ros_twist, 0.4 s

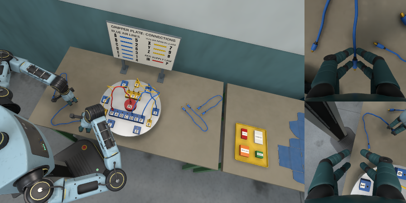R 309 -6 1001, -37 28 -89, 60 80 1, 23, tips 18 -20 131, 19 20 131, -19 20 131, -19 -20 131. L 307 250 854, -3 0 -100, -8 100 0, 2, tips 18 8 132, 19 -10 131, -19 -12 130, -19 11 130. Base. Camera 390 -414 1939, 30 29 -91, 80 -60 7

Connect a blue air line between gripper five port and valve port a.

right_twist: {linear: {x: -0.020, y: 0.135, z: -0.167}, angular: {x: -0.32, y: -0.54, z: 0.21}}
right_gripper: {position: 0.023}
right_thumb: {thumb_x: 0.000, thumb_y: 0.000, thumb_z: 0.000}
right_index: {index_x: 0.000, index_y: 0.000, index_z: 0.000}
right_middle: {middle_x: 0.000, middle_y: 0.000, middle_z: 0.000}
right_ring: {ring_x: 0.000, ring_y: 0.000, ring_z: 0.000}
left_twist: {linear: {x: 0.006, y: 0.006, z: -0.011}, angular: {x: -0.45, y: 0.25, z: -0.09}}
left_gripper: {position: 0.000}
left_thumb: {thumb_x: 0.000, thumb_y: 0.000, thumb_z: 0.000}
left_index: {index_x: 0.000, index_y: 0.000, index_z: 0.000}
left_middle: {middle_x: 0.000, middle_y: 0.000, middle_z: 0.000}
left_ring: {ring_x: 0.000, ring_y: 0.000, ring_z: 0.000}
cmd_vel: {linear: {x: 0.000, y: 0.000}, angular: {z: 0.000}}
